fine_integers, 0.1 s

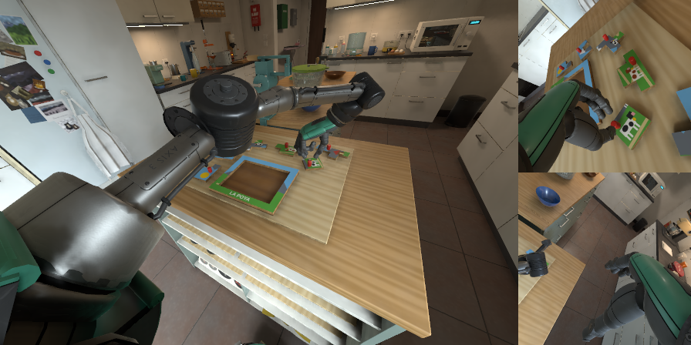R 565 -78 459, 0 0 -100, 100 0 0, 96, tips 15 -12 123, 21 106 124, 4 106 125, -13 107 122, -28 104 102. L 633 165 63, 0 -1 -100, 12 -99 0, 18, tips 15 -30 124, 24 -63 125, 7 -64 125, -10 -40 66, -21 -39 59. Base. Head 31 30. Camera 156 46 380, 64 44 -62, 50 -86 -9
56459,-7805,45940,22204,22204,15,9600,1494,-1203,12307,2111,10564,12424,395,10632,12533,-1254,10667,12163,-2814,10436,10223,63294,16484,6329,31311,1872,-71,1816,1483,-3043,12406,2399,-6327,12488,671,-6392,12532,-971,-4002,6568,-2125,-3948,5913,0,0,0,5365,5250

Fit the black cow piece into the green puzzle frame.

56429,-7778,45945,22205,22209,15,9600,1492,-1200,12307,2112,10562,12425,393,10631,12533,-1256,10666,12164,-2815,10434,10224,63375,16397,5883,31302,2009,-76,1931,1478,-2941,12427,2412,-6370,12498,679,-6434,12546,-973,-4006,6582,-2103,-3951,5927,-22,-19,-2,5363,5247
